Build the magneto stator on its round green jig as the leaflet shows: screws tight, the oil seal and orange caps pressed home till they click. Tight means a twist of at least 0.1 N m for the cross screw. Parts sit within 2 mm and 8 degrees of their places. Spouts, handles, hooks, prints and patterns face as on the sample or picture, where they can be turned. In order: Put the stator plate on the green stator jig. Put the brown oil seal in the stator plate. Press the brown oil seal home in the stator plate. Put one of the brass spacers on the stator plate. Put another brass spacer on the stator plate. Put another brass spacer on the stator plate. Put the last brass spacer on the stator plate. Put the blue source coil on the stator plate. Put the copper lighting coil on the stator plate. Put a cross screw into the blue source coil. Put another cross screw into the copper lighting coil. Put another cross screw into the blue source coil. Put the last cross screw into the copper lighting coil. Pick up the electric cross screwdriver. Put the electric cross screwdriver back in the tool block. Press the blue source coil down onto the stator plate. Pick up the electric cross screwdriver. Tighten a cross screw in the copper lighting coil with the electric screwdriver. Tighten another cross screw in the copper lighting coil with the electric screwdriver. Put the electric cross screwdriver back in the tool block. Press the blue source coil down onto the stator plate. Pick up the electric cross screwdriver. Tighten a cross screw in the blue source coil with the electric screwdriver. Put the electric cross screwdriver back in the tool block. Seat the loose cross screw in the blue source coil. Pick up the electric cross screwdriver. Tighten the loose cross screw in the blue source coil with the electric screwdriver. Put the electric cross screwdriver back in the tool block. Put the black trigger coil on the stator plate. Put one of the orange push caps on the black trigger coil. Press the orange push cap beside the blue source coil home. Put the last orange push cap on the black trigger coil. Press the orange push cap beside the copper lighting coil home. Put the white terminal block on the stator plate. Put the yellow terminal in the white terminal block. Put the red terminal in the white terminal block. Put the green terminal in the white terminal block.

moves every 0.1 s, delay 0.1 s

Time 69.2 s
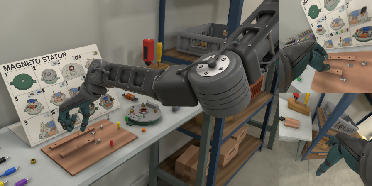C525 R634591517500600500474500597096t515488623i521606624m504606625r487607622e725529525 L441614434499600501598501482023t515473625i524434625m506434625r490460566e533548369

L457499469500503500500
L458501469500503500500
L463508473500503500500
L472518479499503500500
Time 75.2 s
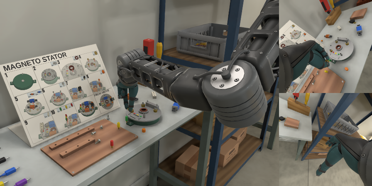C525 R634591517500600500474500597096t515488623i521606624m504606625r487607622e724529525 L492609468499600501517501401006t515464625i524443625m506443626r490458558e540553366

L531512521500513500500
L518519512501507500500
L506518504
L501510501500501499500
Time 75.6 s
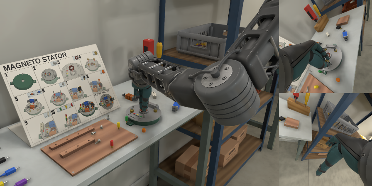C525 R634591517500600500474500597096t515488623i521606624m504606625r487607622e724529525 L501616473499600501504501400006t515464625i524443625m506443626r490458558e539555369

L500502500i499504498
L500500500500500500500
hold
L500500499
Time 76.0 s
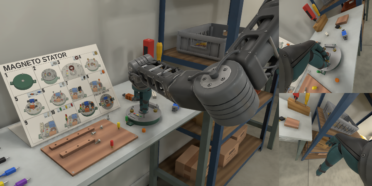C525 R634591517500600500474500597096t515488623i521606624m504606625r487607622e725529525 L501616474499600501504501400006t515464625i524443625m506443626r490458558e538555369

hold
hold
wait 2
L500501500500500502500
L500502500500500503500
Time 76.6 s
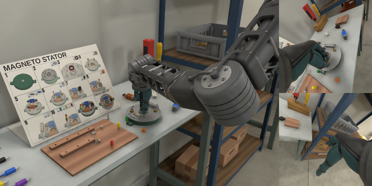C525 R634591517500600500474500597096t515488623i521606624m504606625r487607622e725529525 L501616473498600501504501400006t515464625i524443625m506443626r490458558e539555369

L501503500
L500503501500500501500
L500504501
L500504500
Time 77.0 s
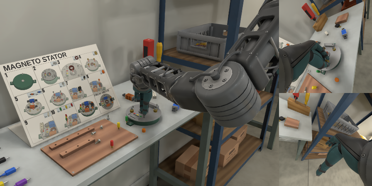C525 R634591517500600500474500597096t515488623i521606624m504606625r487607622e725529525 L501618474496600501504501400006t515464625i524443625m506443626r490458558e539555369

L500505499
L500507500
L500507500
L500507500e498499501
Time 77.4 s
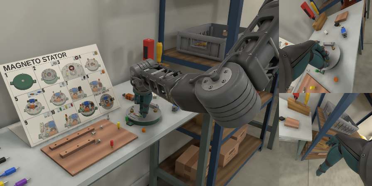C525 R634591517500600500474500597096t515488623i521606624m504606625r487607622e725529525 L501621473496600501504501400006t515464625i524443625m506443626r490458558e539556369

hold
hold
hold
Lt500494498i499503499m500503499
Lt500498500i500501500m500501500
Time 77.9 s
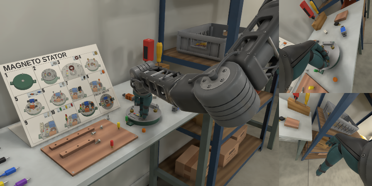C525 R634591517500600500474500597096t515488623i521606624m504606625r487607622e725529525 L501622473496600501504501400006t515464625i524443625m506443626r490458558e539556369

Lt500501500i500499500m500499500
Lt500503500i500497500m500497500
Lt500505500i500495500m500495500
Lt500514499i500485500m500486499r500501504
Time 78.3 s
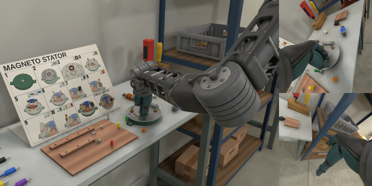C525 R634591517500600500474500597096t515488623i521606624m504606625r487607622e725529525 L501622473496600501504501400011t515466625i524441625m506441626r490458558e539556369

Lt500511499i500489500m500489499r500501505
Lt500507499i500494500r500501506
Lr500501504
Lr500501503
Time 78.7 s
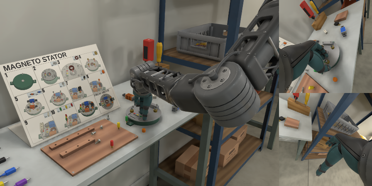C525 R634591517500600500474500597096t515488623i521606624m504606625r487607622e725529525 L501622473496600501504501400033t515477624i524429625m506429625r490459563e539556369

hold
hold
L501498500t500499500
L502489502500498500500
L505480505500495500500
